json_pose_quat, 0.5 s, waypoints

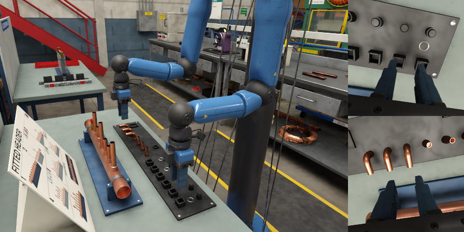R 459 -173 129, 0 0 -100, -9 100 0, 32. L 377 260 63, 0 0 -100, -9 100 0, 32. Base. Camera 647 860 555, -36 -85 -38, -93 38 2
{"right": {"position": [0.459, -0.173, 0.129], "rotation": [0.001, 0.047, -0.999, 0.002], "gripper": 0.032}, "left": {"position": [0.377, 0.260, 0.063], "rotation": [0.002, -0.047, 0.999, -0.001], "gripper": 0.032}, "base": [0.000, 0.000, 0.000]}

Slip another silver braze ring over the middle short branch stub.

{"right": {"position": [0.460, -0.173, 0.129]}, "left": {"position": [0.345, 0.289, 0.020], "rotation": [0.001, -0.048, 0.999, 0.001]}}
